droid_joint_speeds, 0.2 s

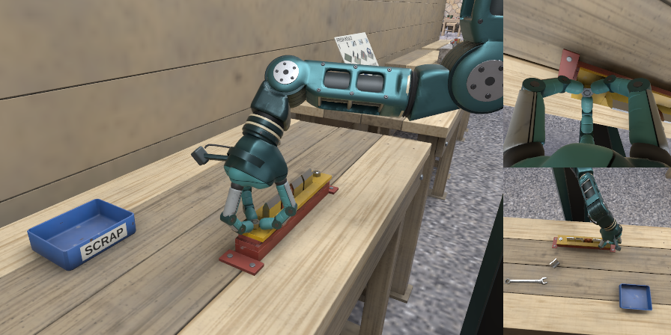R joints 6 -8 100 35 -74 115, 372 31 48, 0 -1 -100, -58 -82 0, 15, tips 0 -16 136, 13 8 137, -14 8 136. Torso joints 811. Base. Camera 301 563 389, 13 -91 -40, -99 -15 1

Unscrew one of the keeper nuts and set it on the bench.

[0.10, 0.38, -0.39, 0.25, -1.29, -1.64, 0.91, 0.000, 0.000, 0.000, 0.004, 0.006, 0.000, 0.000, 0.000, 0.000, 0.000, 0.000, 0.000, 0.00]
